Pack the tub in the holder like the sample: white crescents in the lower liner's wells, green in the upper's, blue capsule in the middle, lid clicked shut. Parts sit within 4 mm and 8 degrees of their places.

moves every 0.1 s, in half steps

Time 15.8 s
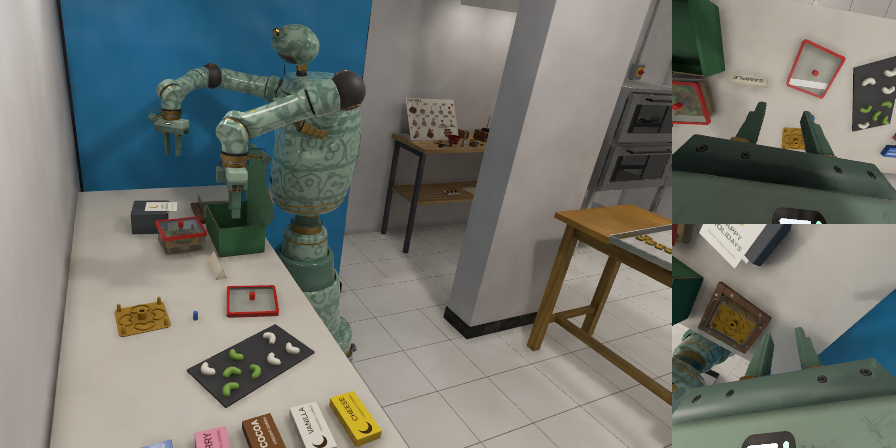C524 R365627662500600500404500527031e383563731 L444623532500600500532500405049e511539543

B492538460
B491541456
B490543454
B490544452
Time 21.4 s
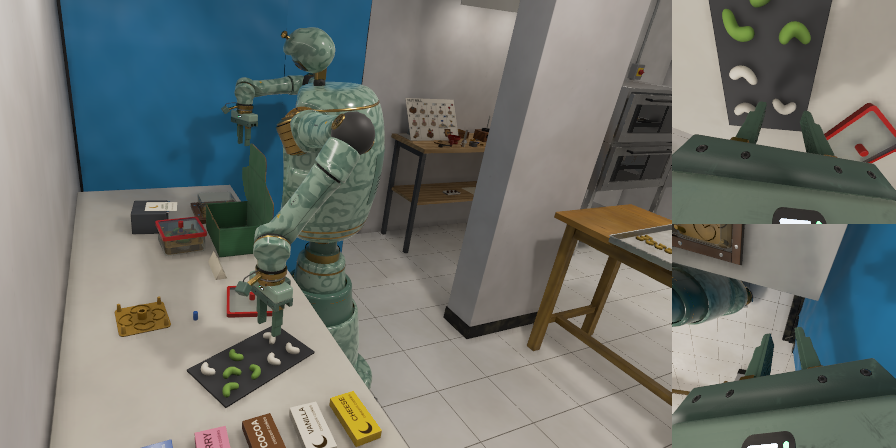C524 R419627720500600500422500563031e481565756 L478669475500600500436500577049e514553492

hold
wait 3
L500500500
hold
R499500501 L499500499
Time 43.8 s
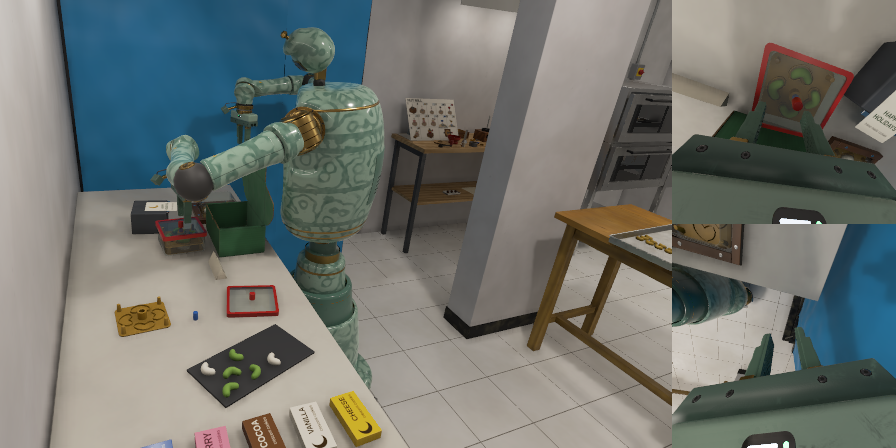C524 R418627720500600500422500563031e481565756 L399654580500600501444499583049e426596513

L528508393499492499500
L530508393499490499500
L533508393499490501500
L533508396499490501500
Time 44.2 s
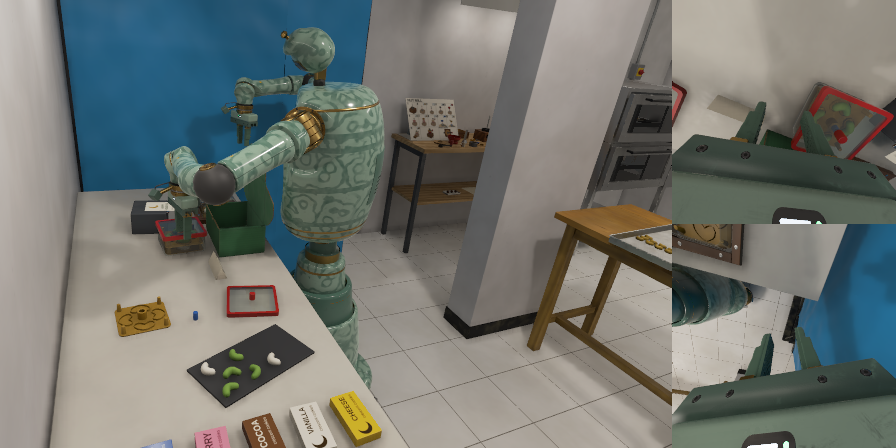C524 R418627720500600500422500563031e481565756 L405655557500600501438499579049e443590496

L535508395499490499500
L535508397499490499500
L538508397500492500500
L540506397500494500500
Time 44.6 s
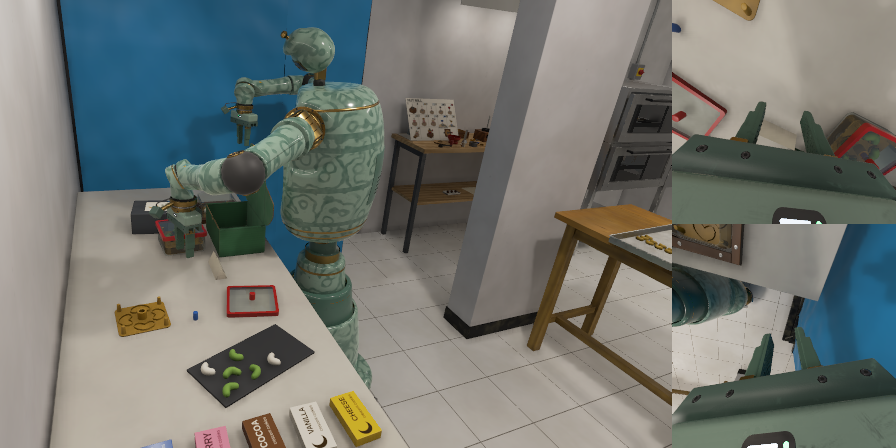C524 R418627720500600500422500563031e481565756 L413658535500600501433499574049e461577486

L542506399499496499500
L540508397
L540508397
L542508399
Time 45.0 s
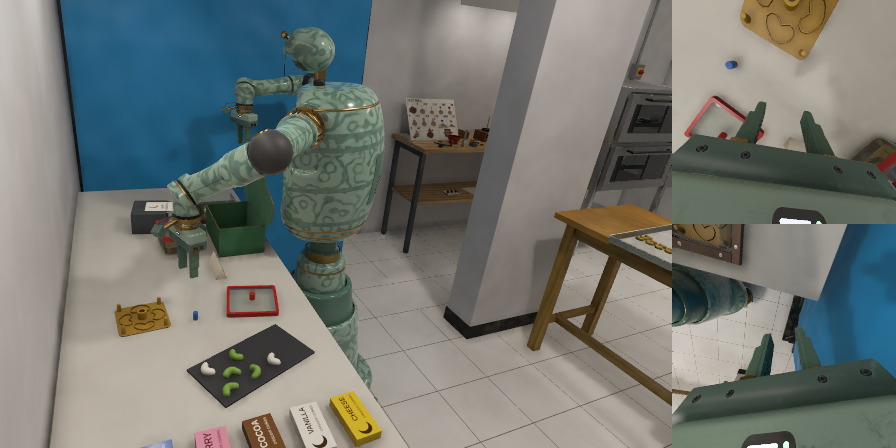C524 R418627720500600500422500563031e481565756 L421659512500600500431500572049e474564484

L543506400e545464502
L546506400e541470503
L545508402e533478504
L543508400e527486504
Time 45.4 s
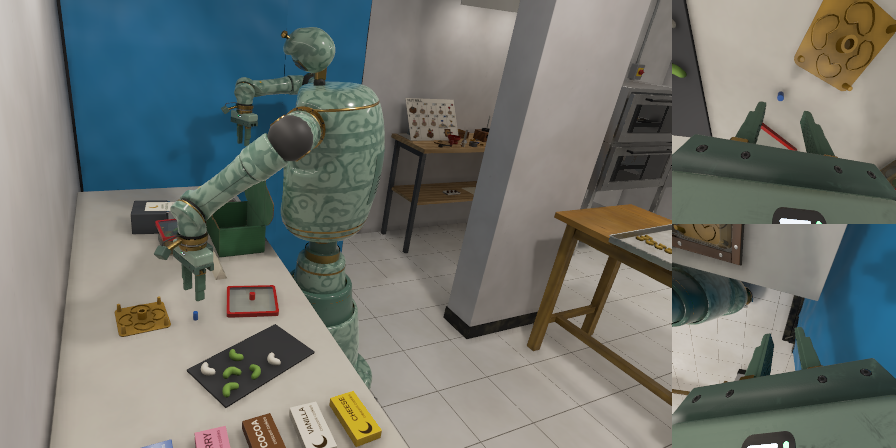C524 R418627720500600500422500563031e481565756 L431661491500600500431500572049e483557485

L542506402501502499500e523492502
L543506400e518500501
L543508400
L543508400
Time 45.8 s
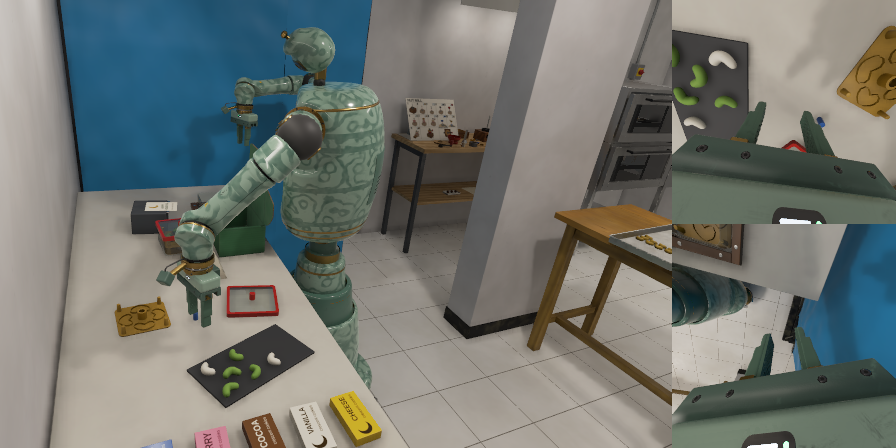C524 R418627720500600500422500563031e481565756 L440663468500600501431499573049e487557485

L539508404
L536510410
L528518427
L520524450
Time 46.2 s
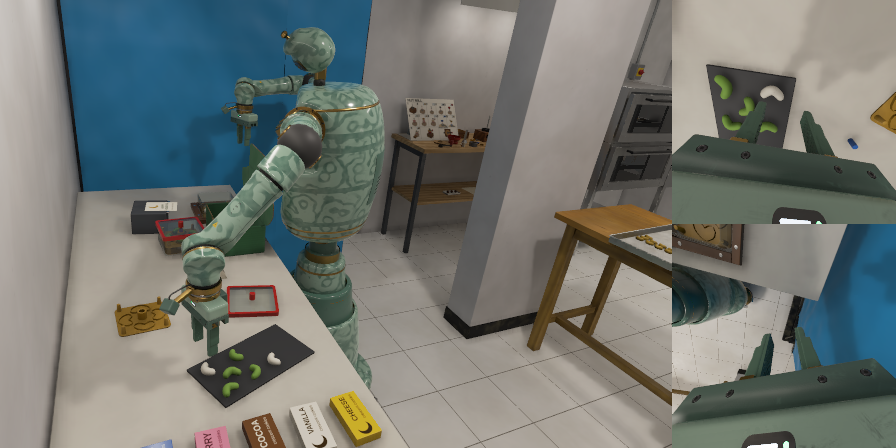C524 R418627720500600500422500563031e481565756 L447666449500600501431499573049e487562484

L511516474
hold
hold
hold
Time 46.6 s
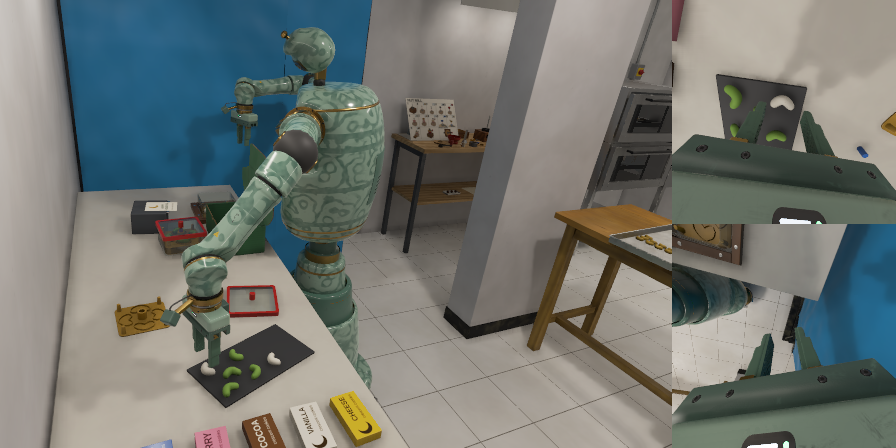C524 R418627720500600500422500563031e481565756 L449668446500600501431500573049e485564484

L503518500500496500500
L503534500500492500500
L501534501
L500526500500500500497
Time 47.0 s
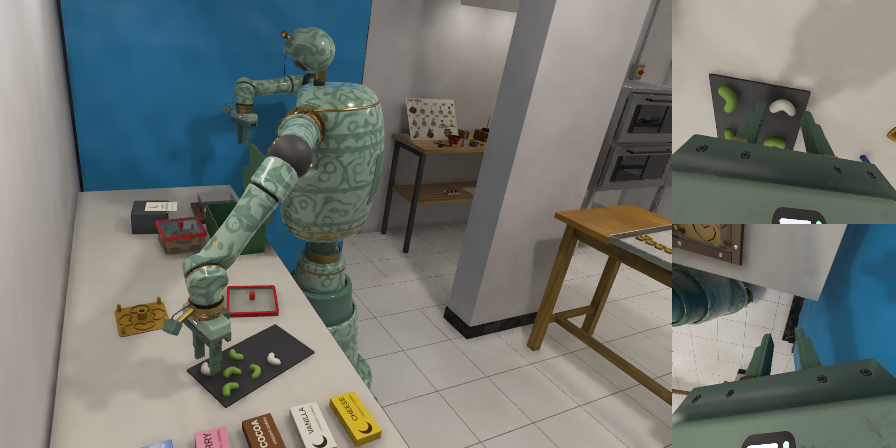C524 R418627720500600500422500563031e481565756 L449674446500600501429500570049e483567483

L501516499500500500496
L500508500
L501504501500500500497
hold
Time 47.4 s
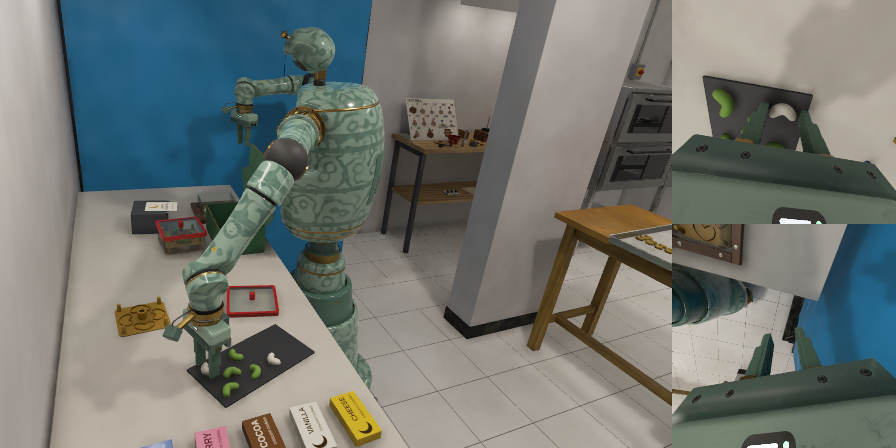C524 R418627720500600500422500563031e481565756 L449676446501600501429500570042e481568483

L500498500500500500497
hold
L501500499499500501497
hold
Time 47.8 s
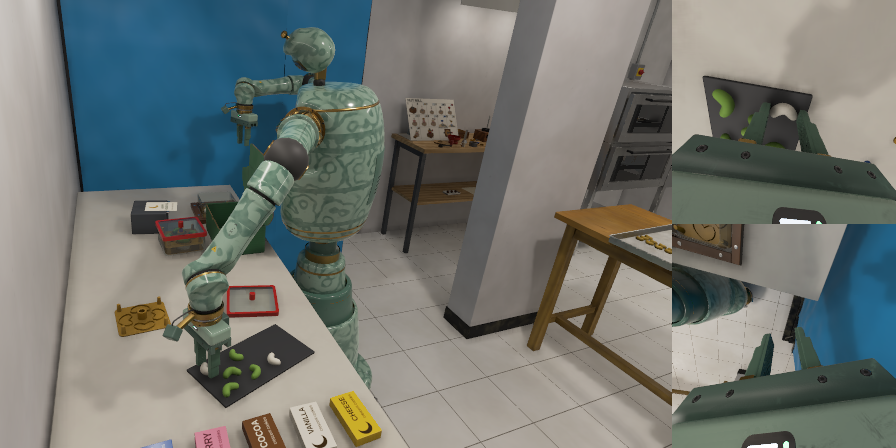C524 R418627720500600500422500563031e481565756 L449676446500600500429500570038e481568483

L501500501500500500500
hold
hold
L500466503
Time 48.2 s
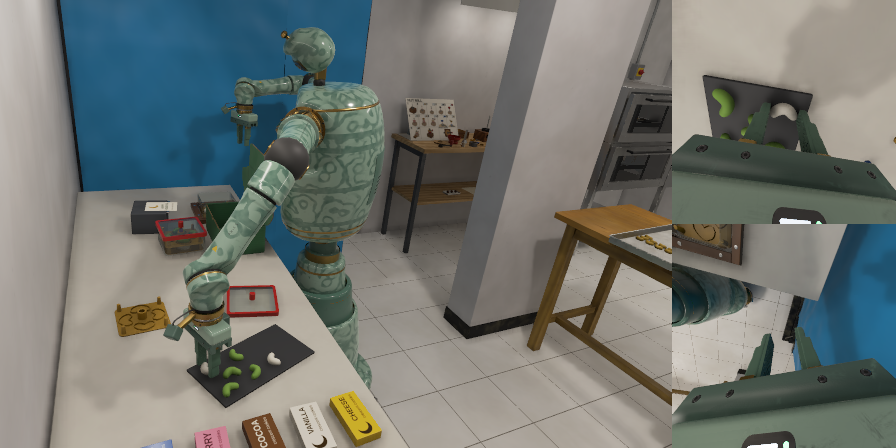C524 R418627720500600500422500563031e481565756 L449676446500600501429500570038e481568483

L496430510
L486414529
L474418550
L462442574
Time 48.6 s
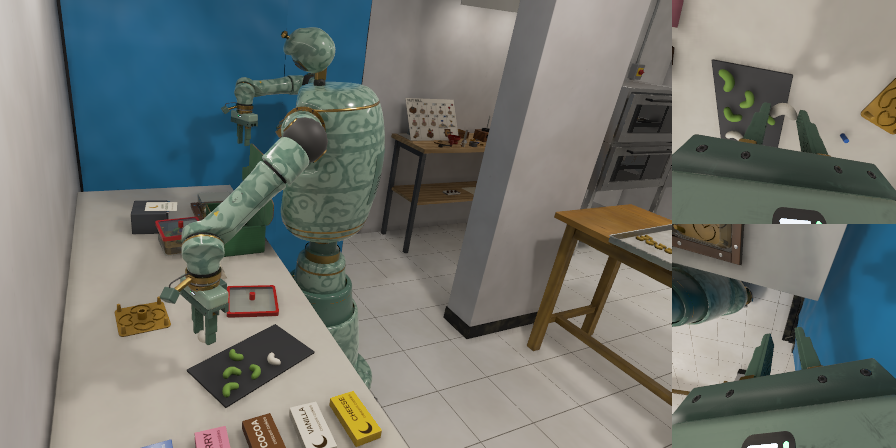C524 R418627720500600500422500563031e481565756 L446660452500600500429500570038e490558485

L455470593
L452486601
L454492603
L455494604500500500500
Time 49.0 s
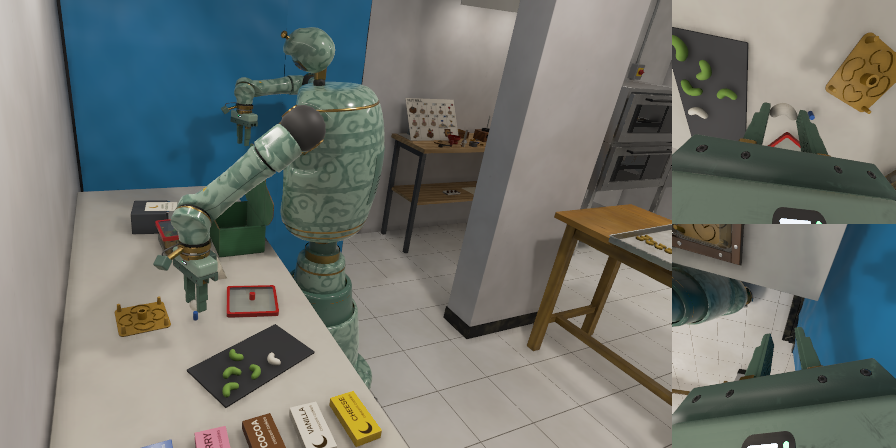C524 R418627720500600500422500563031e481565756 L436655473500600500429500570038e488552486

L455496604e479506496
L454496606
L455494604
L460494603
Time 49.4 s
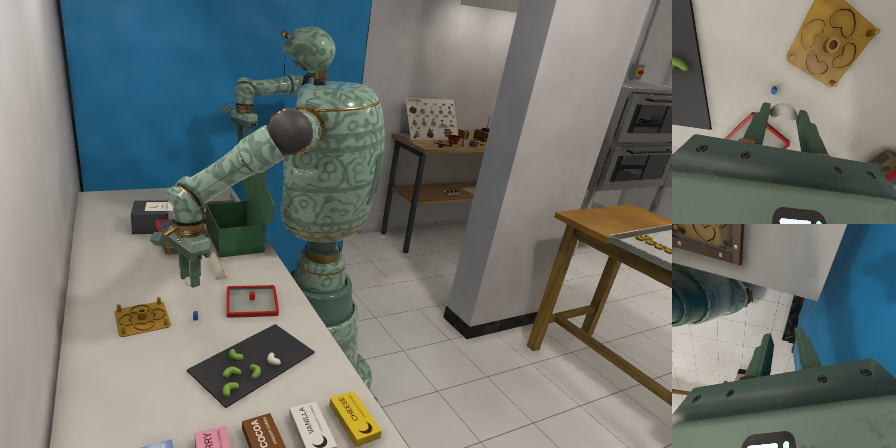C524 R418627720500600500422500563031e481565755 L427654496500600500429500571038e482554485

L460494605
L461496604501498501500
L462496603501494501500
L468496591501482501500
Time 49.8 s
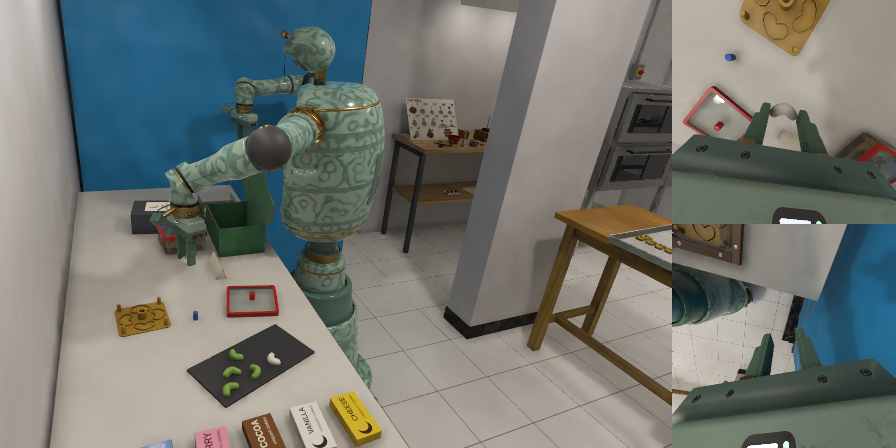C524 R418627720500600500422500563031e481565755 L417653521500600500427500568038e472563484

L473496580501470501500
L476496571501464501500
L477496570500462500500
L477498570500460500500
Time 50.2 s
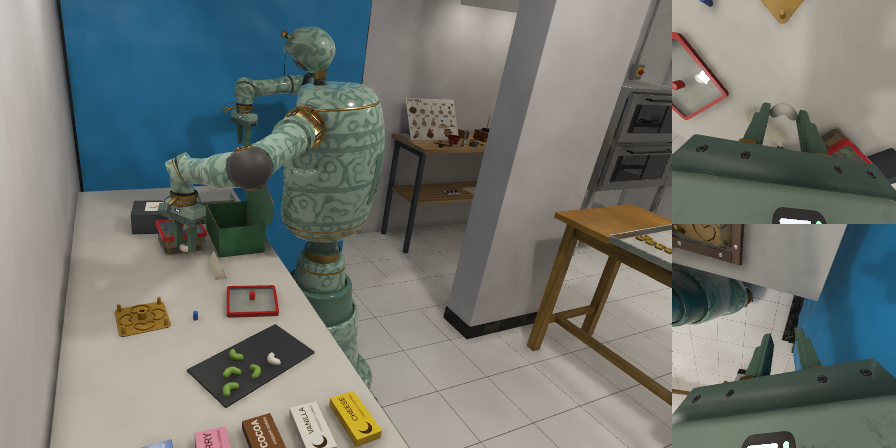C524 R418627720500600500422500563031e481565755 L412652537500600500412500547038e462575486

L479498574501460501500
L479496574501462501500
L480496573501462501500e444548532
L482496571500462500500e440538537
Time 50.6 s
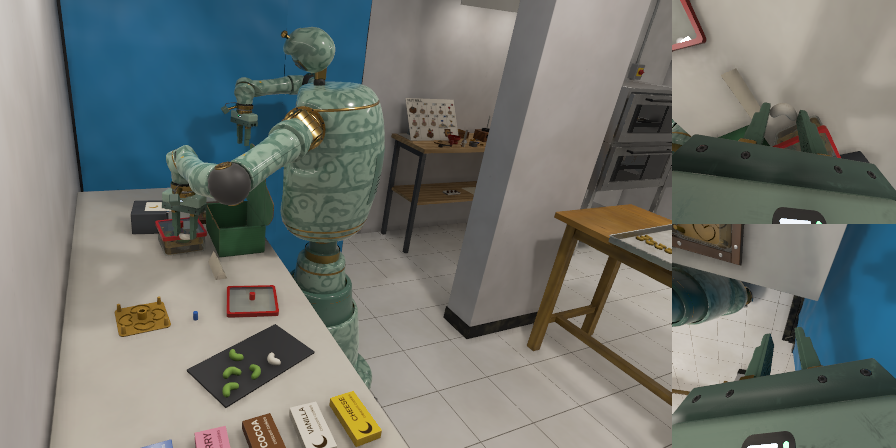C524 R418627720500600500422500563031e481565755 L408651552500600500402500519038e450587492

L480496573500462500500e440538542
L480496573501462501500
L483496572501462501500
L486496572500462500500
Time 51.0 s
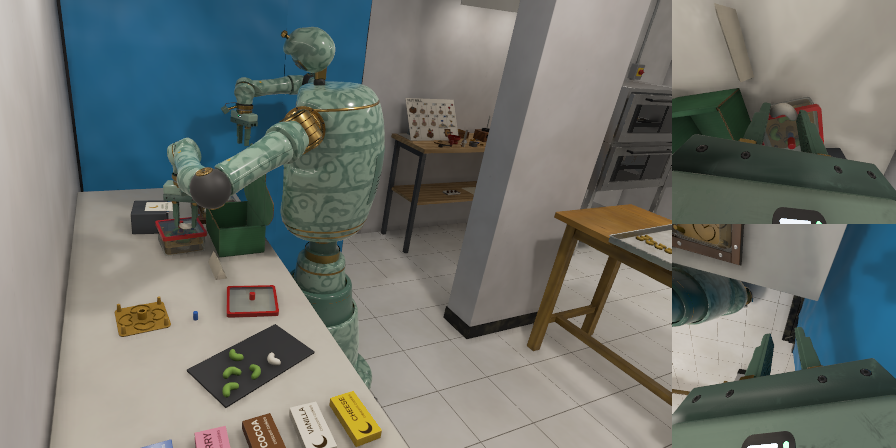C524 R418627720500600500422500563031e481565755 L404651568500600500400500491038e438595502

L484496574500462500500
L487496574501462501500
L489496575501462501500
L489494572503462500500
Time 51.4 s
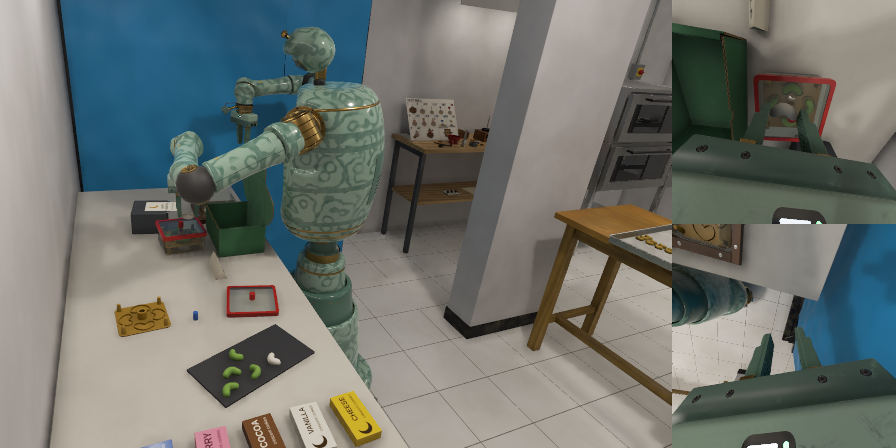C524 R418627720500600500422500563031e481565755 L401650584500600500407500463038e426598514

L489494572503462500500
L490496574500462500500
L490496574500464500500
L493494574501464501500
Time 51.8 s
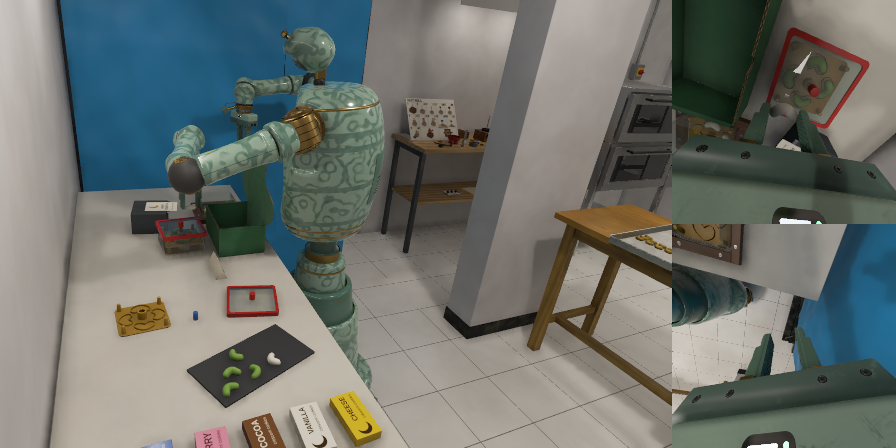C524 R418627720500600500422500563031e481565755 L399649598500600500419500442038e416598528

L497494575501462501500
L501494574501462501500e473498568
L503494575503462500500e477498570
L504496573501464499500e482494568
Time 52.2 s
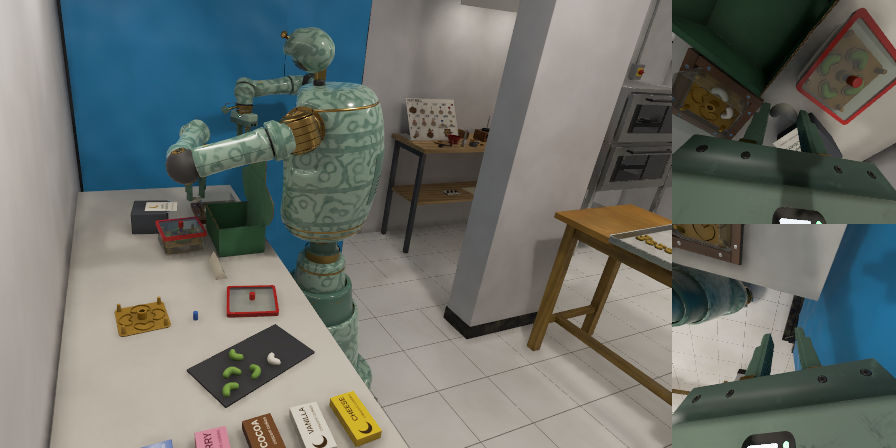C524 R418627720500600500422500563031e481565756 L398648617500600500442500419038e410597543

L503494575500464500500e484490571
L506494575501462501500e487490571
L507494573501462501500e491490569
L513494570501464501500e496490568
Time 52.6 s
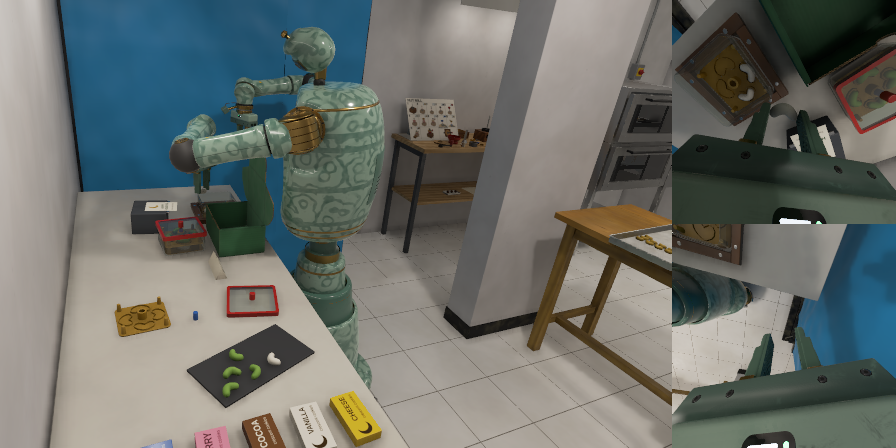C524 R418627720500600500422500563031e481565755 L400647633500600499467499406038e407595559

L520494569501464501500e497488567
L523492572503462500500e501488568
L524494570501462499500e506488569
L530498567500464500500e508490566
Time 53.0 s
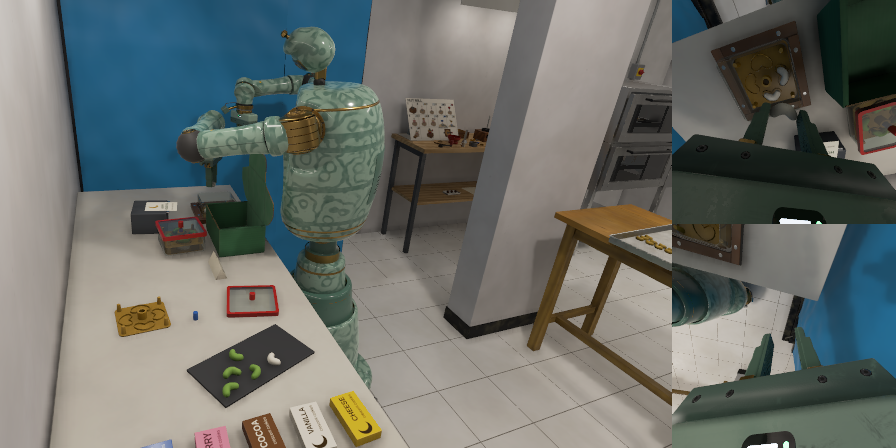C524 R418627720500600500422500563031e481565755 L404646648500600499495499400038e408592574

L539506563501464501500
L541520553501464501500
L539532543501464501500
L529546528500466500500
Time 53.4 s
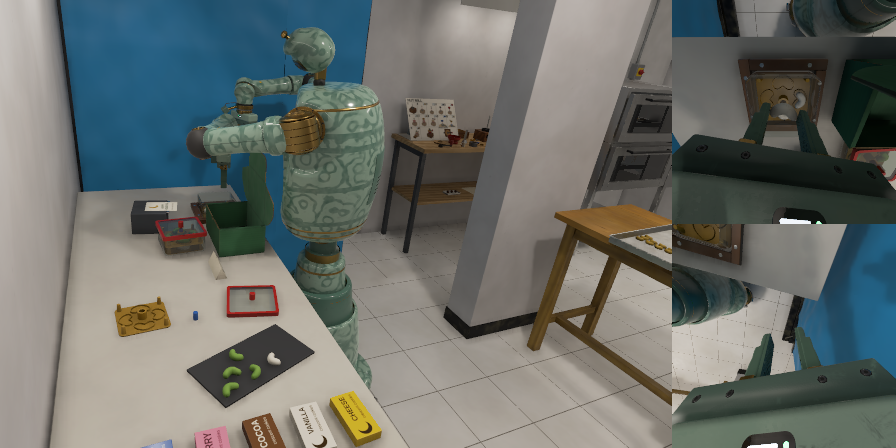C524 R418627720500600500422500563031e481565756 L413652659500600499522499403038e411592586

L517550514501470499500
L507532504501482499500
hold
hold
hold
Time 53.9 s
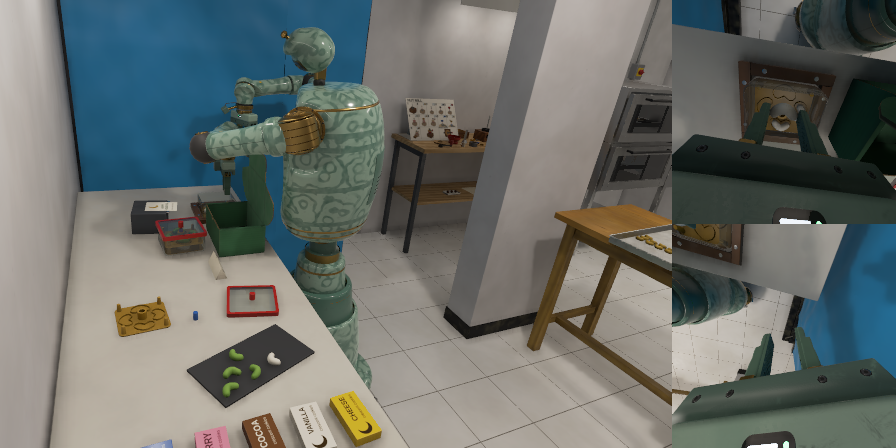C524 R418627720500600500422500563031e481565756 L414658660501600499533499406038e413596588

hold
L500516497501498501500
L501536496
L504554496
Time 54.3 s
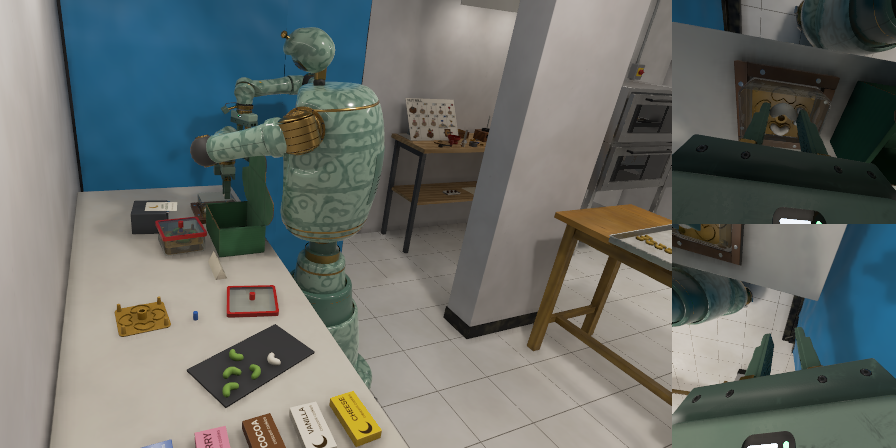C524 R418627720500600500422500563031e481565756 L414663660500600500534500406038e413598588

L501562499
L501558499
L501544499
L501528499
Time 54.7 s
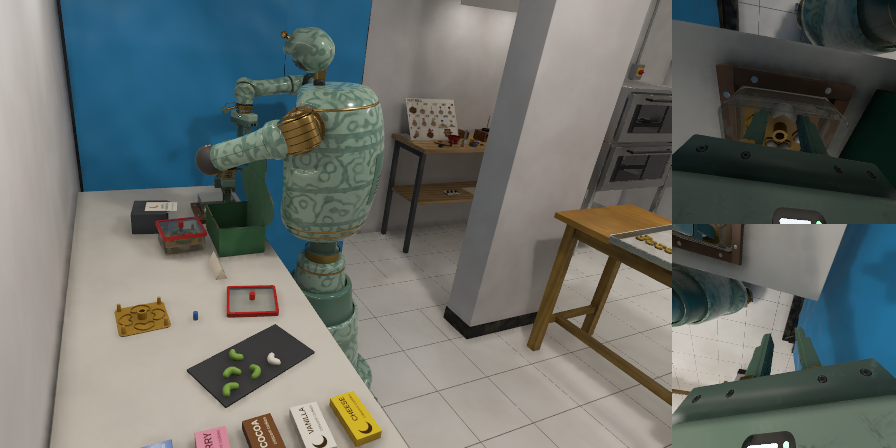C524 R418627720500600500422500563031e481565756 L414674660500600500534500406038e417605589

L500512500
hold
L500500500500500500508
hold
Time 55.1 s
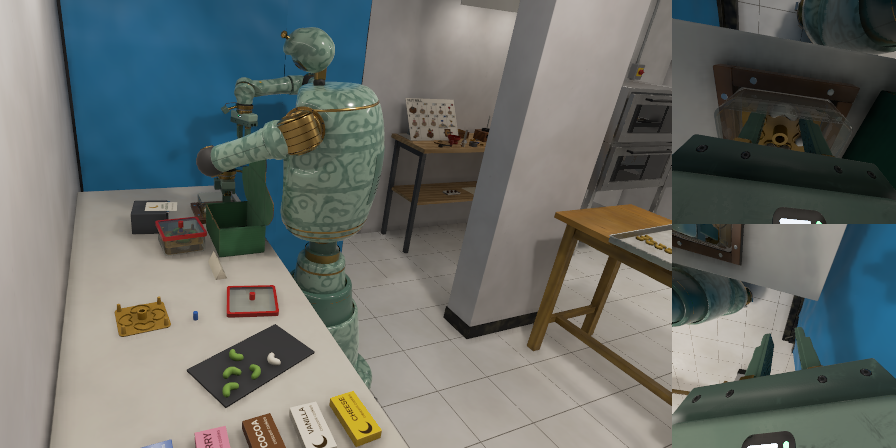C524 R418627720500600500422500563031e481565756 L414675660500600500534500406046e417606589

hold
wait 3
L501466499
L501430499
L499408499
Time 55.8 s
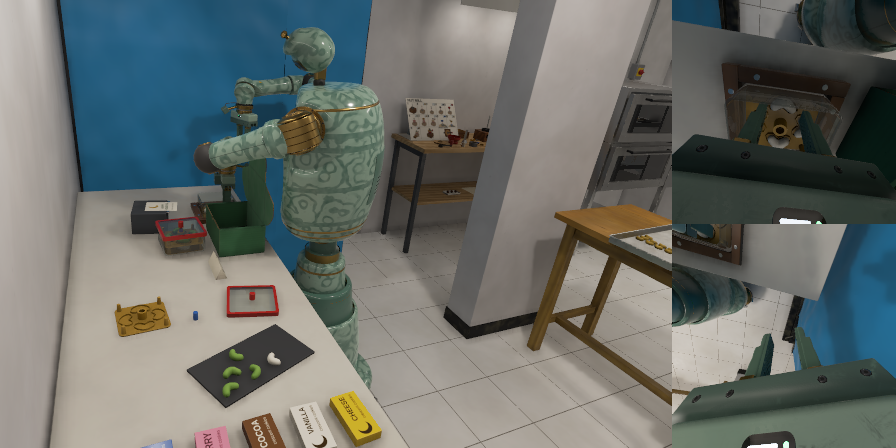C524 R418627720500600500422500563031e481565756 L414668660500600500534500406046e415602588

L499398496500500500503
L494400477
L488416452e471450452
L482448424e475472426
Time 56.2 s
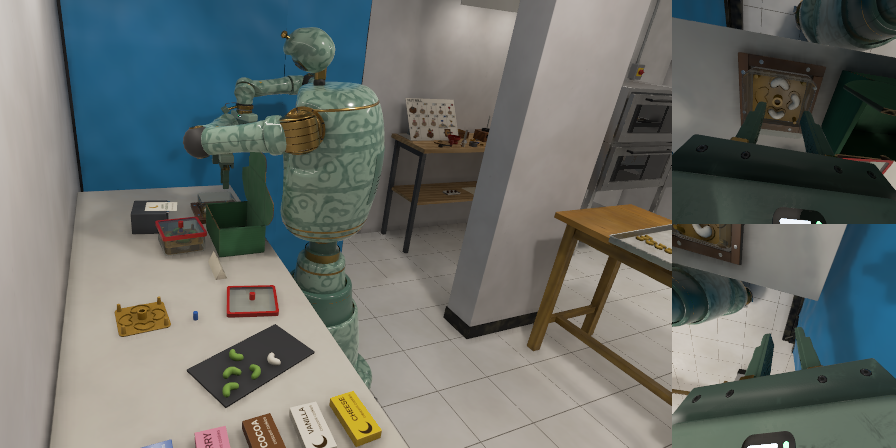C524 R418627720500600499422500563031e481565756 L413648654500600500534501406049e409590582

L478482404e481492407
L478502393e488502397
L482510391e497506394
L485512391e505506394
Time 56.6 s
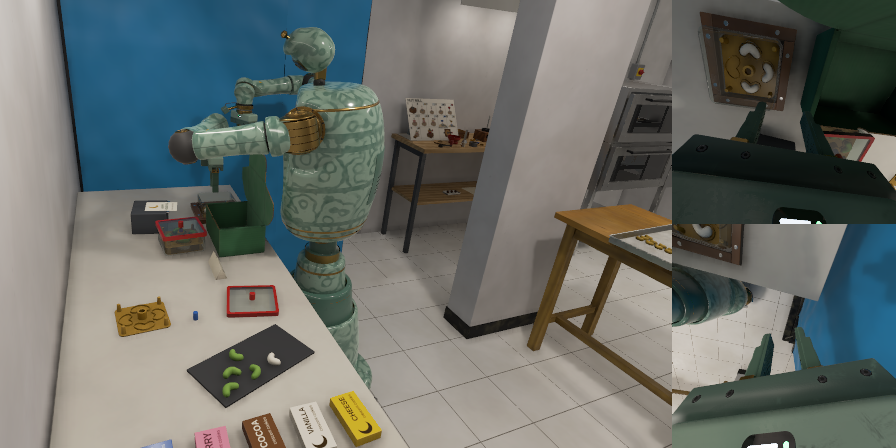C524 R418627720500600500422500563031e481565756 L409646636500600501534501406049e406590560

L488512391e512504395
L489510390e521504395
L489510390497500500500e528504396
L492512390
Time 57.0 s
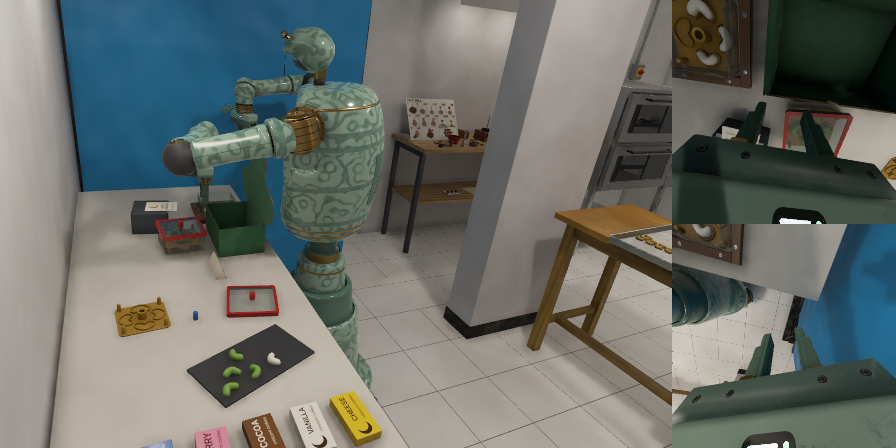C524 R418627720500600499422500563031e481565756 L406648613500600501534501406049e410591537

L496512388
L501510390
L504510390500498500500
L505510391499496501500
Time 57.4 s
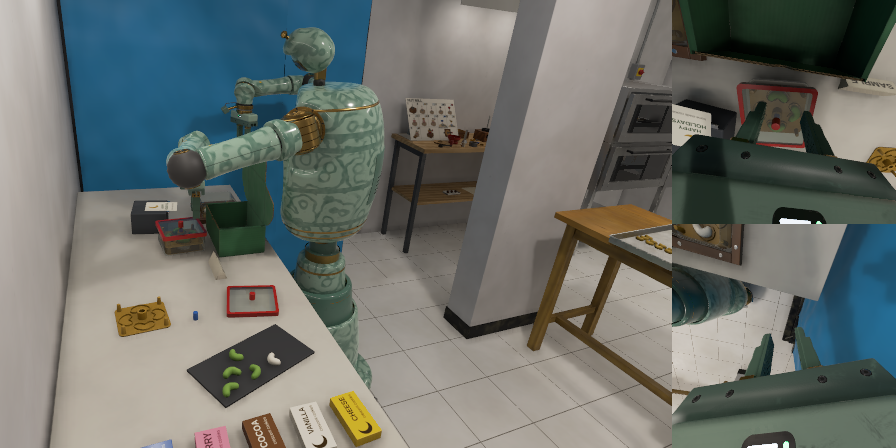C524 R418627720500600499422500563031e481565756 L405651589500600501534501406049e422590515

L506510392497494500500
L509510392
L515508392499496499500
L519508394499494499500
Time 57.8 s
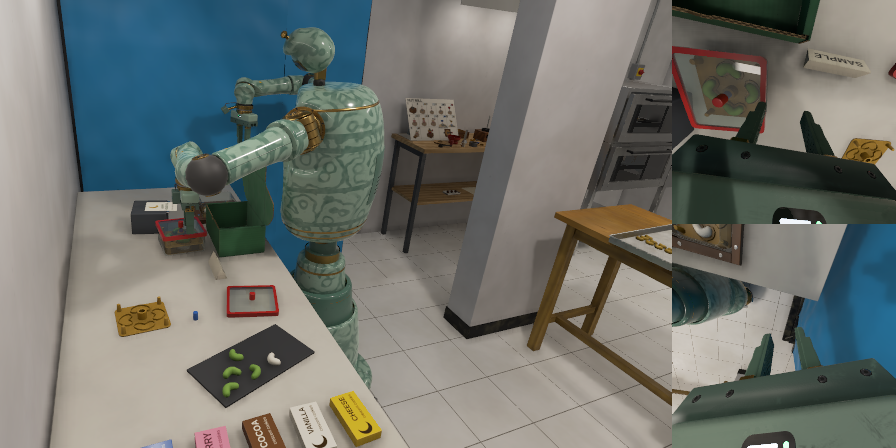C524 R418627720500600499422500563031e481565756 L407653566500600500537500407049e438586498

L522510393500494500500
L523510395499494501500
L526508395497494500500
L532508398499494499500
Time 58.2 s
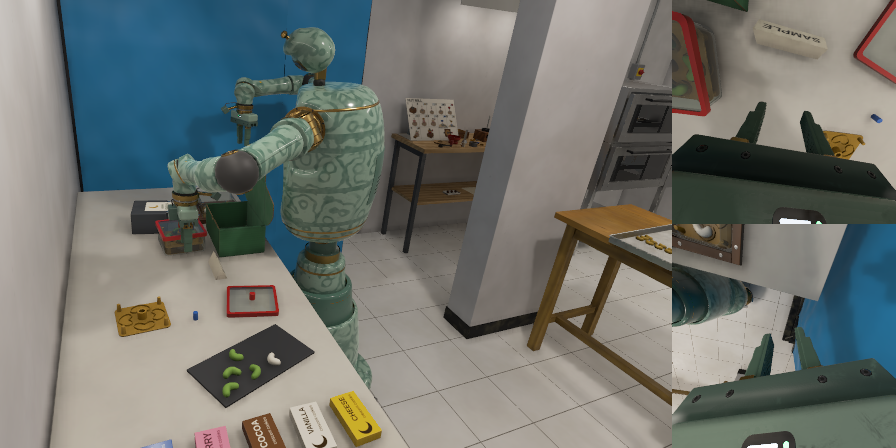C524 R418627720500600500422500563031e481565756 L412655540500600500542500409049e457578488

L539508399500494500500
L543508400500494500500
L546510403499494499500
L546510403499496499500
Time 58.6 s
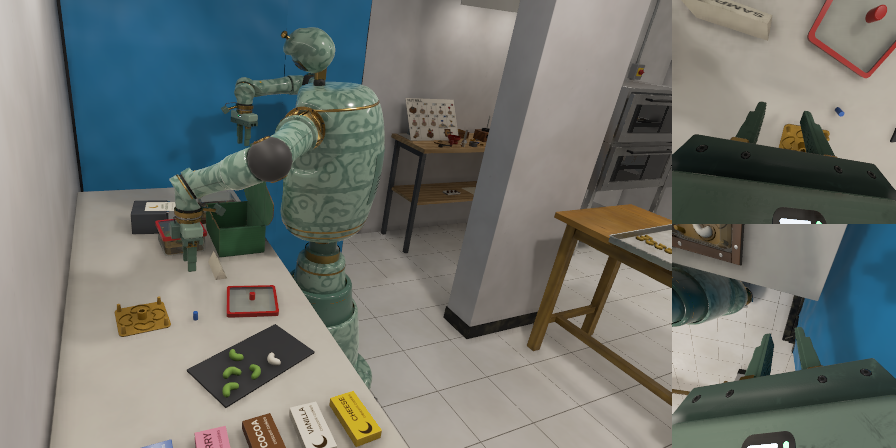C524 R418627720500600500422500563031e481565756 L421658518500600500546500411049e474568484

L549508403499496499500
L558508408500494500500e564466503
L566508414500494500500e564470506
L569508419500494500500e558472509
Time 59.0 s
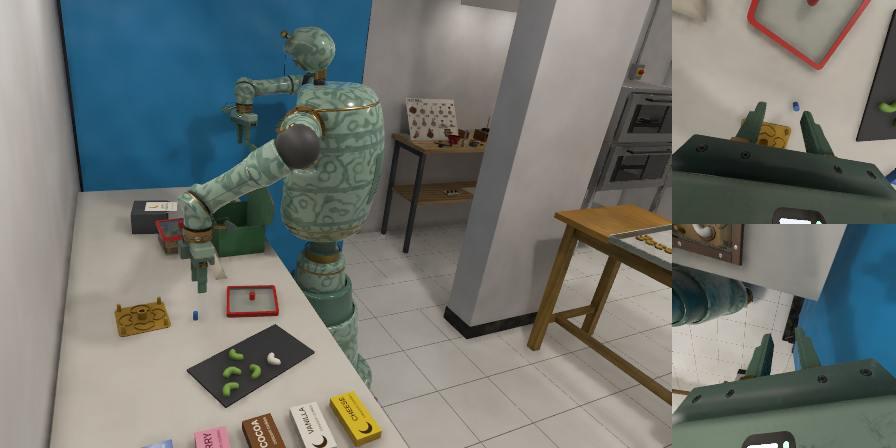C524 R418627720500600500422500563031e481565756 L433660498500600500550501413049e488560484

L571508418499494499500e551476510
L572508419499496499500e550480512
L573508424500496500500e547486512
L579508429500494500500e546488513
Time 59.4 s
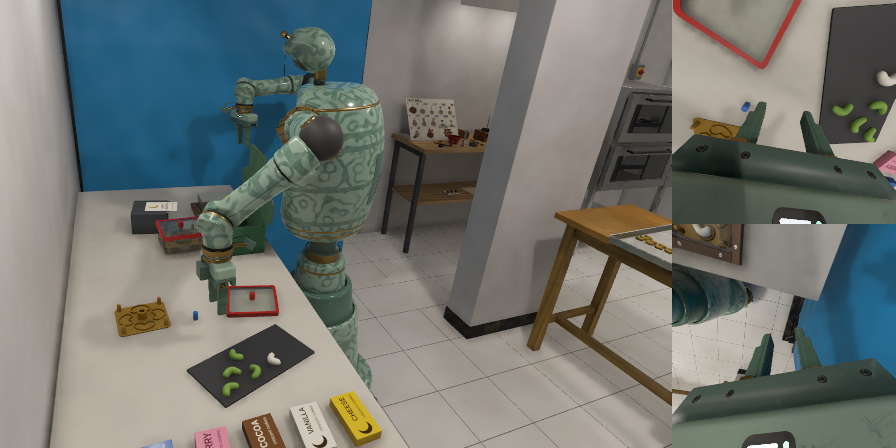C524 R418627720500600500422500563031e481565756 L448662481500600500553501415049e499556487

L584506433499494499500e547492515
L588506435499496499500e548498516
L588508437500496500500e547504515
L589510445500494500500e546508516
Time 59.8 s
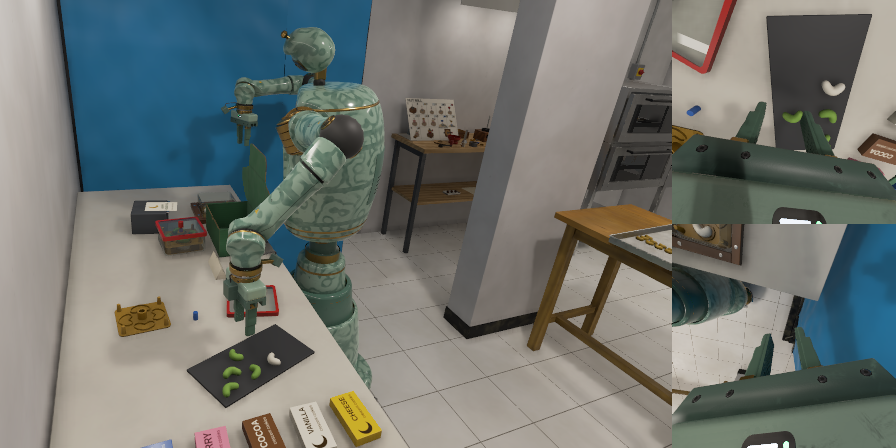C524 R418627720500600500422500563031e481565756 L466664467499600500557500418049e510555490

L587512453500494500500e541514515
L570516465e531518511
L548520476499498499500e520520505
L525514488499498499500e507512501
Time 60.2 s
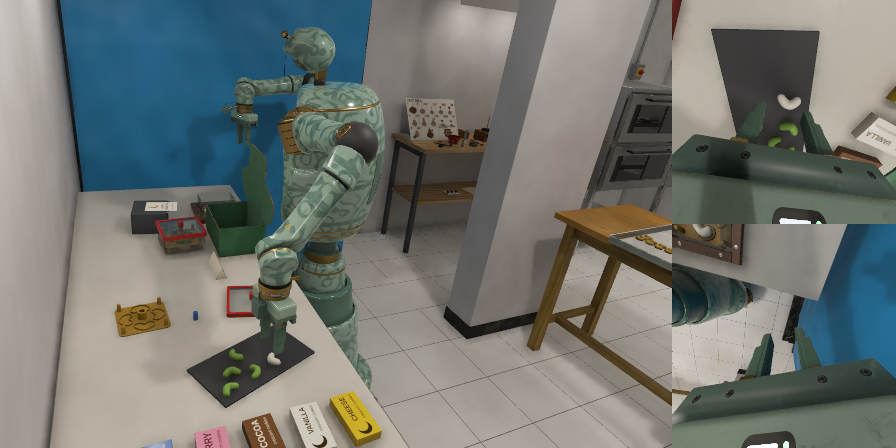C524 R418627720500600500422500563031e481565756 L481668458499600500559500419049e517559492

hold
hold
hold
L500516500500498500500
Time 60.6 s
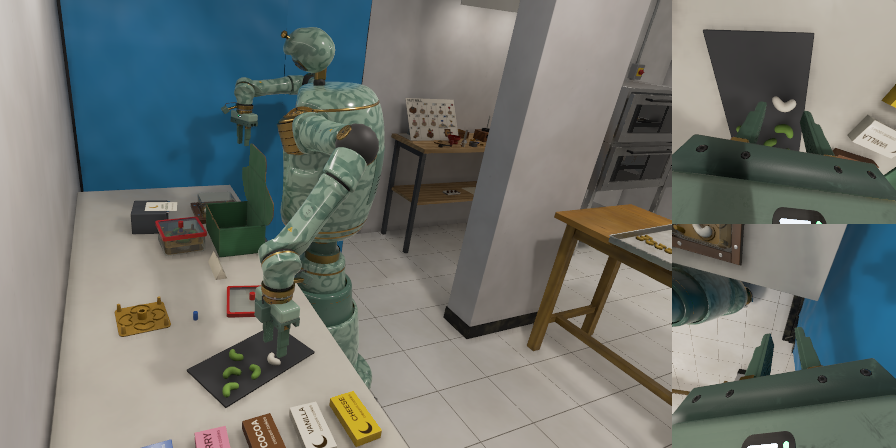C524 R418627720500600500422500563031e481565756 L482668458500600500559500420049e517559492

L497532500500496500500
L497534500
L500526500500500500497
L500516500500500500496
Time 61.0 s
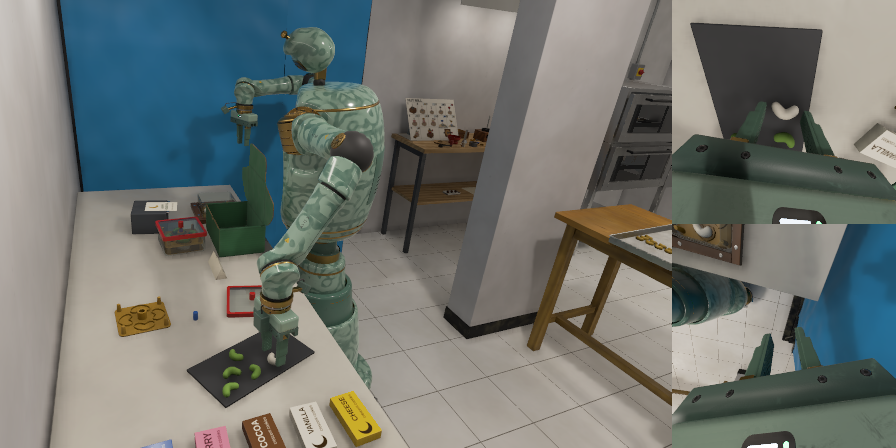C524 R418627720500600500422500563031e481565756 L482675458500600500561500421046e515564491

L501508501
L501504501500500500497
hold
L500500500500500500497
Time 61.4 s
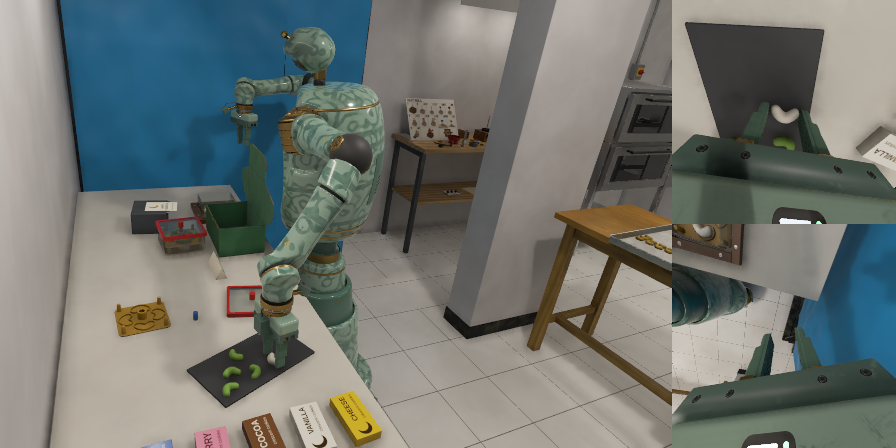C524 R418627720500600500422500563031e481565756 L482676458500600500561500421042e514564490

hold
L500498500500500500497
hold
hold
